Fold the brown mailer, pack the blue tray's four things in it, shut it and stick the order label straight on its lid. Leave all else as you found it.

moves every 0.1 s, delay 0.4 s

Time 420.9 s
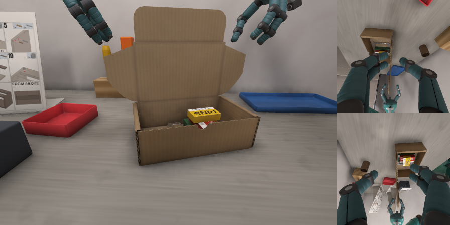C524 R547499362455589488525499403070t500456645i512543646m488543646e601467303 L466500342546588510475502597024t500521645i512480646m488480646e406464271 E484523

R494509497501498501500t500504500i500495500m500496500 L503509499501502501500
R489516495501497501500t500512500i500488500m500488500 L505517497502503501500
R491515496t500512500i500488500m500488500 L505515498501503501500
R496507498t500512500i500488500m500488500 L503508500
R498505499t500512500i500488500m500488500 L503505500
R498505499t500511500i500489500m500489500 L502505500
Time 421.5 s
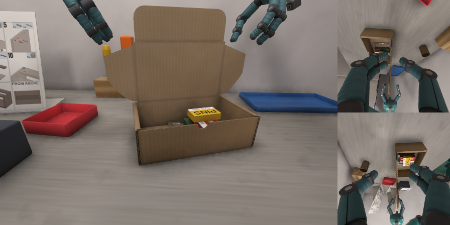C524 R545502361455588488527500404066t500458645i512541646m488541646e602470303 L467502342545589510477501597024t500521645i512480646m488480646e405466271 E484523

R498505499t500506498i500496499m500495499 L502505500
R498505500t500502500i500498500m500498500 L502505501
R498505500t500505499i500497499m500497499 L502505501
R498505499t500512497i500491498m500491498 L502505500
R498505499t500501500i500499500m500499500 L502505500
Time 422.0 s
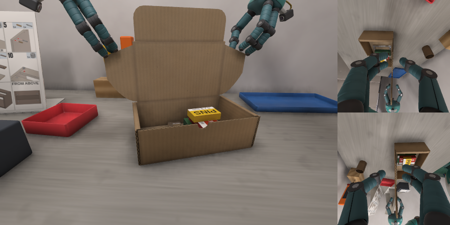C524 R543505360455588487527500404033t500475645i512524646m488524646e602471302 L468506342545589510479500598024t500521645i512480646m488480646e406467271 E484523

R498505499t500506498i500495499m500494499 L502505500
R498505499t500494503i500502502m500503502 L502505501
R498505499t500496502 L502505501e501499500
R497505500m500503501 L502505500
R498504500 L502504500
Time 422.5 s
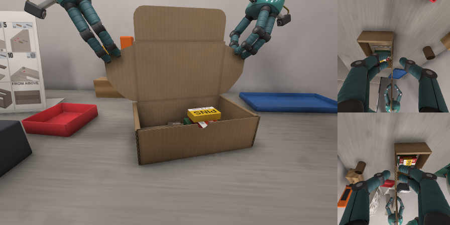C524 R542508360455588487527500404016t500484643i512518645m488517645e602472302 L469508342545589510479500598024t500521645i512480646m488480646e406468271 E484523

R499503499
hold
hold
hold
hold
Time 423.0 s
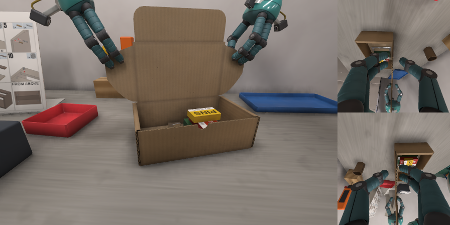C524 R541511359455588487527500404023t500479646i512520647m488520646e602474302 L470511342545589510479500598024t500521645i512480646m488480646e407469272 E484523

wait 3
Rt500505500i500494500m500495500 Lt500495500i500504500m500504500
hold
Rt500505500i500494500 Lt500495500i500505500m500505500
Rt500505500i500494500m500495500 Lt500495500i500505500m500505500
Rt500505500i500494500m500495500 Lt500495500i500505500m500505500
Rt500505500i500494500 Lt500495500i500505500m500505500
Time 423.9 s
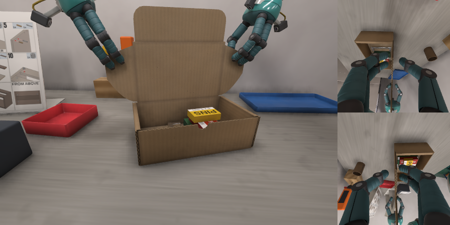C524 R541511359455588487527500404019t500481646i512518647m488518646e602474302 L470512342545589510479500598021t500519645i512482646m488482646e407469272 E484523

Rt500505500i500494499m500495500 Lt500495500i500505500m500505500
Rt500505500i500500499m500495500 Lt500495500i500505500m500505500
Rt500505500m500495500 Lt500495500i500505500m500505500
Rt500500499m500495500 Lt500501500i500505500m500505500
Rt500503499i500495499m500498499 Lt500498499i500502499m500502499
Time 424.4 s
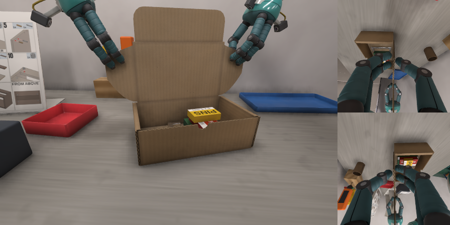C524 R541511359455588487527500404004t500489646i512509647m488511647e602474302 L470512342545589510479500598005t500511645i512489647m488489647e407469272 E484523

Rt500507496i500492498m500495497 L500500500t500493497i500504498m500504498
Rt500512495i500490497m500493496 Lt500488495i500506497m500505497
Lt500488495i500507497m500506497
Rm500492497 Li500508497m500507497
Lt500489495i500509496m500508497
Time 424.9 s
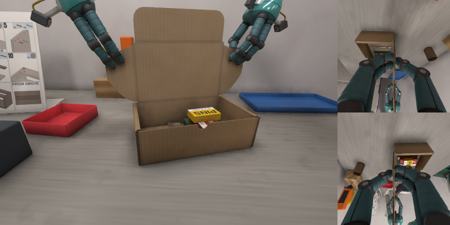C524 R541511359455588487527500404000t500491646i512509646m488508647e602474302 L470511342545589510479500598001t500510646i512492647m488493647e407469272 E484523

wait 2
R500500498498504500500 L501500498498495499500
R500500496496509499500 L502500496495491499500
R500500495495511499500 L503500495494489499500
R500500494495511499500 L503500495495489499500
R500501494494510499500 L503500495495489498500
R500501494494510498500 L503500495494489498500
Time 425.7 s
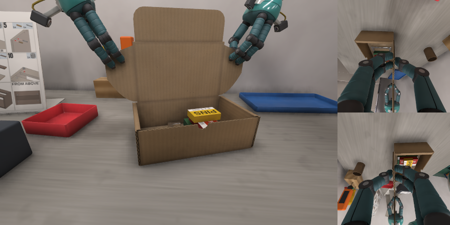C524 R541511359455588487525499403000t500492645i512508646m488508647e603474302 L470512342545589510476501597000t500508645i512492647m488493647e407469271 E484523

R499501494494511498500 L504500495494490498500i500507497m500509496
R499501494494511499500 L504500494494490499500
R499501494494511499500 L504500494494489499500
R499501494494510499500 L504500495495489498500
R499501493494510499500t500510495i500494497m500490495 L504500495495489498500
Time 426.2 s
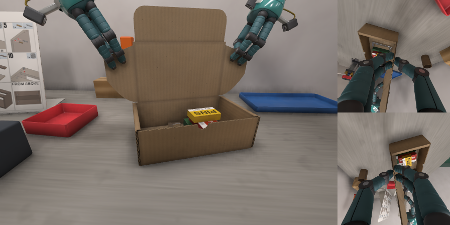C524 R541511356455588488505489401000t500492645i512507646m488508647e605474300 L471512339545589510456512589000t500508645i512493646m488492647e405469270 E484523

R499501493494511499500 L504500495494489498500i500505498m500511495e498496499
R498501494494511498500 L505500495494489498500
R497501494495511499500 L505501496495489499500
R497501494495511499500 L505501496495489499500
R497501494495511499500 L505501496495489498500
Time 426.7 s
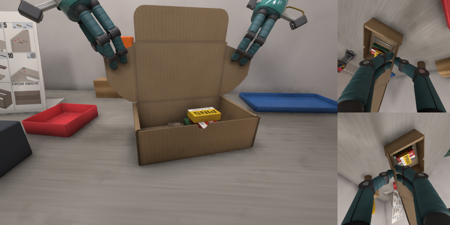C524 R542511353455588488483478404000t500492645i512506646m488509647e609473298 L473512336545589511438522576000t500508645i512494646m488491647e403468269 E484523

R497501494494511499500 L506501496494489498500
R497501494494511499500 L505501496494489498500
R497502494495511499500 L505502496495489499500
R498502494495511499500e505495496 L505502495495488499500
R497502494495511499500 L505502496495488498500
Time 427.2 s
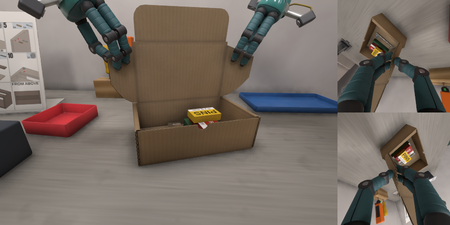C524 R541511350454588490463470412000t500492645i512507646m488509646e611472296 L474512334545589512425530559000t500508645i512493647m488491647e402468269 E484523

R497502494494511499500 L505502497495489498500
R497502494494511500500 L505502497495489498500
R497502494495511500500t500509496i500491496 L505502497495489498500i500507496
R496502494495511499500 L505502497495489498500e500495500
R496502495495511499500 L505502497496489499500e500495500
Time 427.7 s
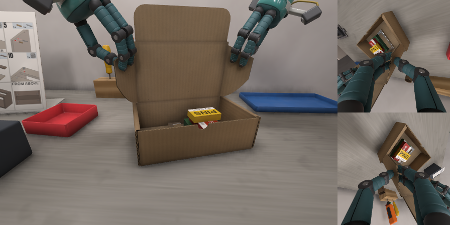C524 R540512348454588491446464424000t500493645i512508647m488509646e613471295 L477512332544589514416536541000t500508645i512493647m488491647e401467268 E484523

R496502495495511500500 L505501497496488499500e500497500
R496502494495511500500 L505502497496488498500e501499500
R496503493495511500500 L506502497496489498500t500491496i500509496e500499499
R496503493496512501500 L506503497497489497500e499499499
R496504493497512501500 L506504496497488497500
